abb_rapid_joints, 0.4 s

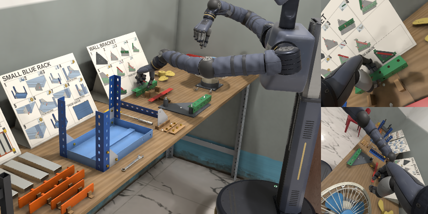R joints 97 76 -75 124 111 -70 -11, 411 -230 1053, 0 1 -100, 50 87 0, 7, tips 15 31 124, 15 63 125, 6 43 74, -10 40 66, -21 39 59. L joints 76 -7 -83 44 52 -49 35, 699 -128 845, 8 -4 -100, -90 43 -9, 27, tips 15 -26 124, 24 -68 125, 6 -68 125, -9 -40 58, -21 -40 53. Torso joints 635. Base. Camera 464 2002 1638, 6 -92 -39, -99 -9 5
T_ROB_R: MoveAbsJ [97.4,76.3,-75.5,123.5,110.9,-70.3,-10.6], vmax, fine, tool0;
T_ROB_R: g_MoveTo 7.4;
T_ROB_R: Set_thumb [14.8,30.8,124.2];
T_ROB_R: Set_index [15.5,63.1,125.5];
T_ROB_R: Set_middle [5.9,43.1,74.5];
T_ROB_R: Set_ring [-9.8,40.2,65.9];
T_ROB_R: Set_little [-21.4,38.9,59.3];
T_ROB_L: MoveAbsJ [76.0,-7.0,-83.3,44.1,52.1,-48.7,34.5], vmax, fine, tool0;
T_ROB_L: g_MoveTo 26.7;
T_ROB_L: Set_thumb [15.2,-26.1,124.1];
T_ROB_L: Set_index [24.0,-67.7,125.2];
T_ROB_L: Set_middle [6.4,-67.8,125.1];
T_ROB_L: Set_ring [-9.4,-40.1,58.0];
T_ROB_L: Set_little [-21.2,-40.1,52.6];
Set_torso [634.6];
Set_base [0.0,0.0,0.0];

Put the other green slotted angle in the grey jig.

T_ROB_R: MoveAbsJ [97.4,76.2,-75.5,123.6,110.8,-70.2,-10.5], vmax, fine, tool0;
T_ROB_R: Set_thumb [14.9,30.6,124.2];
T_ROB_R: Set_index [15.2,62.5,125.4];
T_ROB_R: Set_middle [5.7,43.2,74.7];
T_ROB_R: Set_ring [-9.9,40.2,65.4];
T_ROB_R: Set_little [-21.2,38.9,59.4];
T_ROB_L: MoveAbsJ [79.5,-2.8,-82.3,50.0,57.8,-51.1,29.4], vmax, fine, tool0;
T_ROB_L: g_MoveTo 11.8;
T_ROB_L: Set_thumb [17.2,-47.8,117.7];
T_ROB_L: Set_index [22.6,-56.9,122.3];
T_ROB_L: Set_middle [6.0,-57.9,121.8];
T_ROB_L: Set_ring [-10.4,-41.3,56.7];
T_ROB_L: Set_little [-21.0,-40.6,52.0];
Set_torso [635.4];
